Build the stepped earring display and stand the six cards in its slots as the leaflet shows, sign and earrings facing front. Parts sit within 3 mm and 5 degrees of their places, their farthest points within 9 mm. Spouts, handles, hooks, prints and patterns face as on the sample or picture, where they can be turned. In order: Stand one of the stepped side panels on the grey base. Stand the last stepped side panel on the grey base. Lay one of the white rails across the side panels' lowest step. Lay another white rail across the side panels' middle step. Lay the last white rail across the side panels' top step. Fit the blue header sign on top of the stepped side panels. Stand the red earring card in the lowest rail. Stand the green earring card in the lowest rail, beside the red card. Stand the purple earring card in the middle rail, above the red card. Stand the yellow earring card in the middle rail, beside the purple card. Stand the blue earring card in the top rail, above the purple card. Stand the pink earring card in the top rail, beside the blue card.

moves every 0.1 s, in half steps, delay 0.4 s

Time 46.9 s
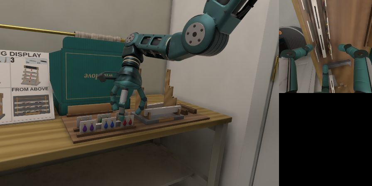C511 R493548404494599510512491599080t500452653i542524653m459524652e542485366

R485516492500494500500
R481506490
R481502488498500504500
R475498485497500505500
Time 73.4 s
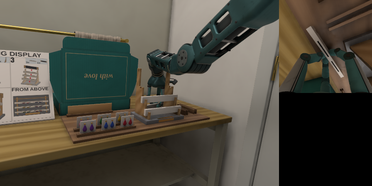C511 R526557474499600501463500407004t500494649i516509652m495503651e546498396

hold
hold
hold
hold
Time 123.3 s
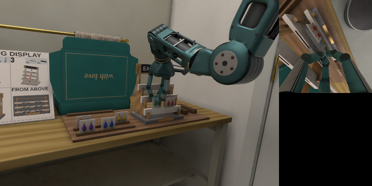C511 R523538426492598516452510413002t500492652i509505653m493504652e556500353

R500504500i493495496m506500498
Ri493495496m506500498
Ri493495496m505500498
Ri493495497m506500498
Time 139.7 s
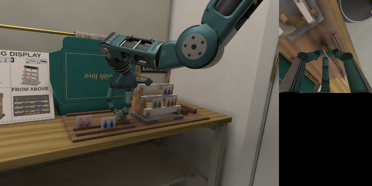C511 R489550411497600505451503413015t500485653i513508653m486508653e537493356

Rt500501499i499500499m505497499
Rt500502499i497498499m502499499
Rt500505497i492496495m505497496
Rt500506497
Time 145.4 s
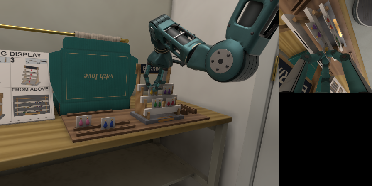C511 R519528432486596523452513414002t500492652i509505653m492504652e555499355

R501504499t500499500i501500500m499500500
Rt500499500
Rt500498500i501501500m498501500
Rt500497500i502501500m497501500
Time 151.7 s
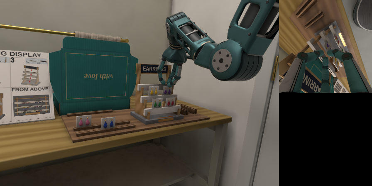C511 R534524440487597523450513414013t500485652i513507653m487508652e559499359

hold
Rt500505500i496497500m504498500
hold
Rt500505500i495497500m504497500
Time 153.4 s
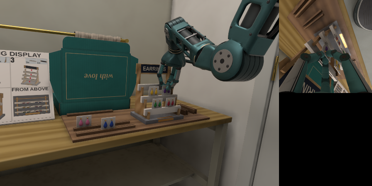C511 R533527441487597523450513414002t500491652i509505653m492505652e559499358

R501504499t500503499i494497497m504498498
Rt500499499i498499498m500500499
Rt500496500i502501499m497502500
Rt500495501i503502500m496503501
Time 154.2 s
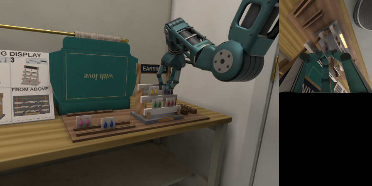C511 R533528441487597523450513414006t500489652i510506652m491505652e559499358

hold
R500498500
R500494500
R500486500i499500500
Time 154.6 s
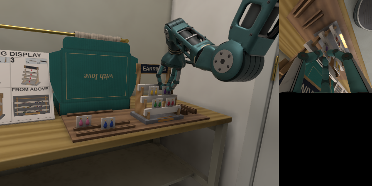C511 R533528441487597523450513414013t500485653i513507652m487507652e559499358

R499478499t500497500i502501500m497501500
R492472491
R482472483499500499500
R473478476497500497500i502501500
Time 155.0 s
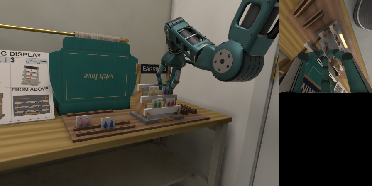C511 R533527441487597523450513414013t500485653i513507652m487507652e559499358

R463488468496500498500
R451498458495500497500
R439504447495500497500
R430510437493500495500
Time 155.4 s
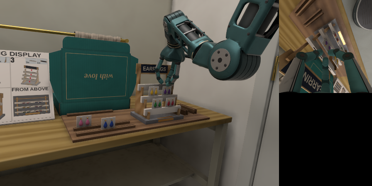C511 R531522439488597522450513414018t500482653i515508652m485509652e558498359

R423516432492500497500
R422520431492500497500
R422522431492500497500
R422526431492500497500
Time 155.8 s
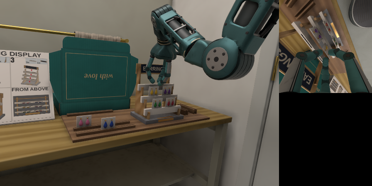C511 R520521429490598519450512414019t500482653i516509652m485509652e554498357

R422530431492500497500
R423534432492500497500
R426538435492500497500
R432544440492500497500
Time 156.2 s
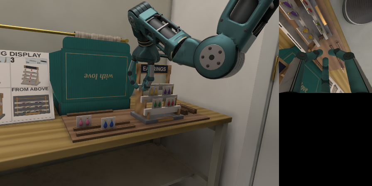C511 R504526414492599514450508414019t500482653i516509652m485509652e547497353

R441548446493500498500
R457546461496500498500
R471540477497500500500
R488528489
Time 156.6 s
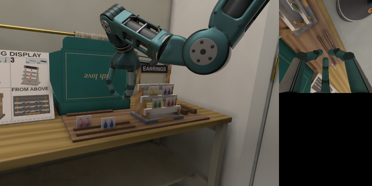C511 R490532402495599509450506413019t500482653i516509652m485509652e539495350

R496516496
R500508500
hold
R500500500
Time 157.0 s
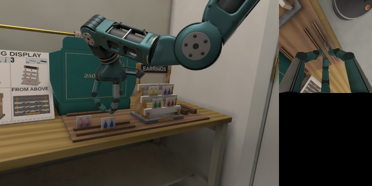C511 R480542393497600506450504413019t500482653i516509652m485509652e533493349

hold
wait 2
R500512500
R500526500t500502500i498499500m501499500
R500530500t500504498i496498498m504498498
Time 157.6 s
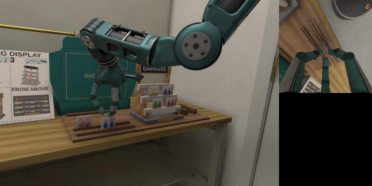C511 R480544393497600506450503413019t500482653i516509652m485509652e533493348

R500524500t500502500i498499500m501499500
R500514500
Rt500499501
hold
Rt500503500i498499500m502499500
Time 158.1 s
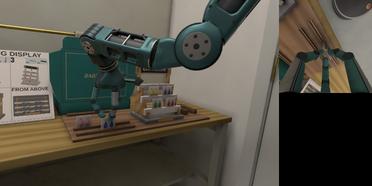C511 R480548393497600505450503413016t500484652i514508652m486508652e534493348

Rt500505500i496498500m504498500
Rt500505500
Rt500505500i496498500m504498500
Rt500505500i496497500m504497500
Rt500505500i495497500m504497500
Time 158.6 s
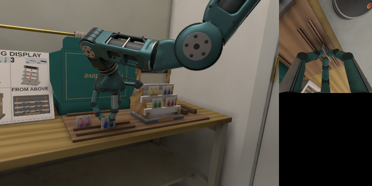C511 R480550393497600506450503413015t500485653i513508652m486508652e534493348

Rt500500499i500500499m505497500
Rt500503498i496498497m503498498
Rt500506497i492496495m506497496
hold
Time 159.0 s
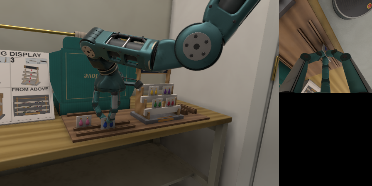C511 R480550393497600506450503413005t500491653i510506653m490506653e534493348

hold
R500492500i493496497
R500486500
R500480500
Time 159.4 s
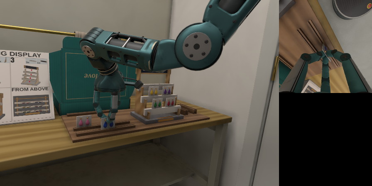C511 R480550393497600506450503413003t500491653i510506653m493504653e534493348

R500482500
R500488500
hold
hold
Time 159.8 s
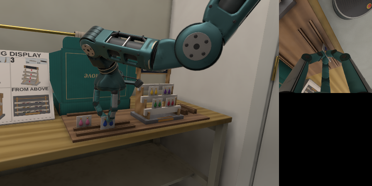C511 R480548393497600505450503413002t500492653i509505653m493504652e534493348

hold
hold
R501488501
R505476503
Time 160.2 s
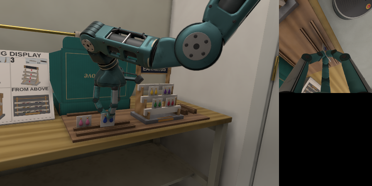C511 R480546393497600506450503413001t500492653i509505653m493504652e534493348

R519460512
R534448520501498499500
R553438533
R569434543503500500500
R578438551503500500500i492497496m505498497
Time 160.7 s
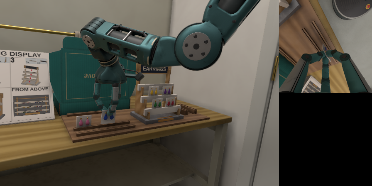C511 R480542393496600506450503413001t500492653i509505653m493504652e534493348

R579444555503498500500
R579450561503498500500
R576454566504500502500
R571458573506500500500i492497496m505498498
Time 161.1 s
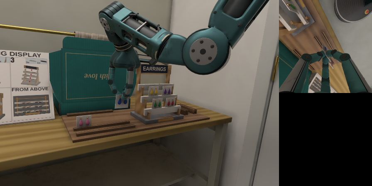C511 R492530401496600507451504413001t500492653i509505653m493504652e539495350

R568460579i492497496m505498498
R565464584506500500500i492497496m505498498
R563470588i492497496m505498497
R558478588504498502500i492497496m505498497
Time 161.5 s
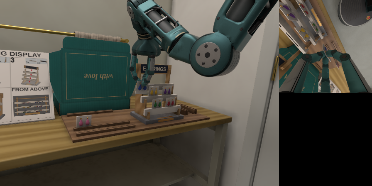C511 R509519414495599509451506413001t500492653i509505653m492504652e545496355

R554486584t500505497i492497496m505498497
R543496569503500500500i492497496m504498498
R530504551504500499500i492497496
R517508528i492497496
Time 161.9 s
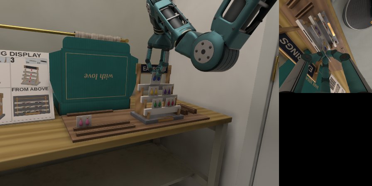C511 R522512431494599512452508413001t500492653i509505653m492504652e548494364

R508508512503500500500i492497496m505498498
R503506503i492497496m505498498
Ri492497496
Ri491497496m505498497
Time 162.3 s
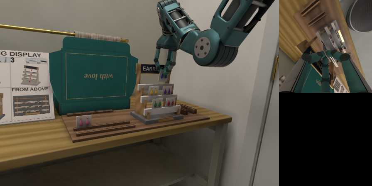C511 R530512444494599513453509412001t500492652i509505653m492504652e551491372

Ri491497496m505498497
Ri491497496m505498497
Ri491497496m504498498
Ri491497496m504498498
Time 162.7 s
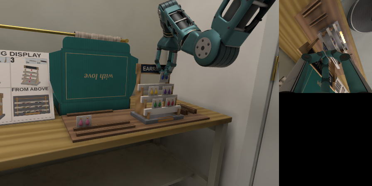C511 R531513445494599514452509413001t500492652i509505653m492504653e552492372

Ri491497496m504498498
Ri491498496m505498498
R500504500499500501500i491498496m505498498
R501506499i491498496
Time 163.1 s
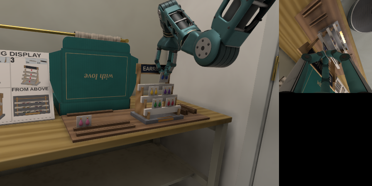C511 R531513445494599514452510413001t500492652i509505653m492504652e552492372

R501510499i491498496
R500510500i491498496
R499510501507500505500i491497496m505498497
R497506505515500511500i491497496m505498497
R495504507522500512500i491497496m504498498
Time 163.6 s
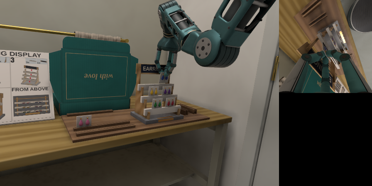C511 R531513445493599513452509413001t500492652i509505653m492504653e552492371

R497506505526500514500i491497496
R499508501527500516500i491497496
R500508500518500511500i491497495m505498497
R499508501i491497496m505498497
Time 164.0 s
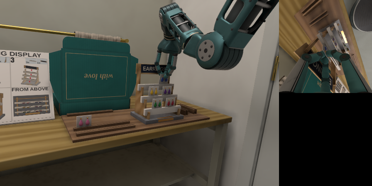C511 R530515446490598518452511413001t500492652i509505653m493504652e554494369

Rt499504498i492497496m504498498
R499506501i492498496m504499498
Ri492498496m504499498
Ri492498496m504499498
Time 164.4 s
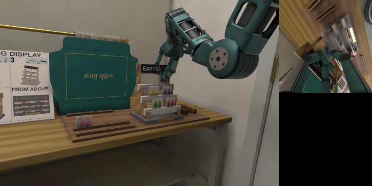C511 R530516447481592534450521416001t500492652i509505653m492504653e558498360

Ri492498496
Ri492498496m504498498
Ri492498497m504498498
Ri492498497m504498498
